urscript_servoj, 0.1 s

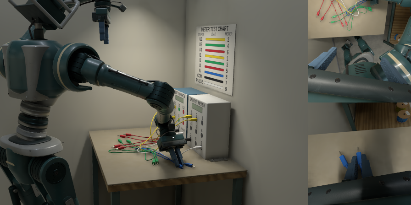R joints 56 62 -91 96 50 -102 157, 336 -475 16, -28 -64 -72, -91 40 0, 11. L joints 143 -4 -88 76 -33 92 -144, 256 -131 507, -8 -12 -99, -76 -63 14, 110. Torso joints 481. Base. Camera -770 -1243 520, 76 62 -19, 63 -77 1
servoj([0.9774, 1.0883, -1.5951, 1.6836, 0.8800, -1.7750, 2.7339]) # right
rq_move(230) # right
servoj([2.4885, -0.0748, -1.5392, 1.3241, -0.5784, 1.6084, -2.5157]) # left
rq_move(0) # left
set_torso([0.481])
set_base([0.000, 0.000, 0.0000])

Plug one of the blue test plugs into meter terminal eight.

servoj([0.9969, 1.1108, -1.5788, 1.7217, 0.8885, -1.8083, 2.7257]) # right
rq_move(255) # right
servoj([2.4892, -0.0734, -1.5387, 1.3259, -0.5781, 1.6082, -2.5150]) # left
set_base([0.000, 0.000, -0.0001])
